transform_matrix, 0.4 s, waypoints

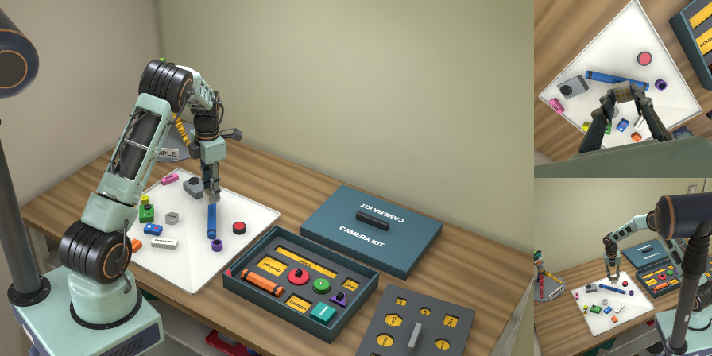R 505 288 122, 1 1 -100, -16 -99 -1, 35. Base. Camera -359 -1008 1307, 51 62 -59, 77 -64 -1
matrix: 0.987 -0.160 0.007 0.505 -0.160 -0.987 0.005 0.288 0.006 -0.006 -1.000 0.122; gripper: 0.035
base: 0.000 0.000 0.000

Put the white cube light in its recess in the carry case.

matrix: 1.000 -0.021 0.005 0.542 -0.021 -1.000 -0.003 0.148 0.005 0.003 -1.000 0.122; gripper: 0.025
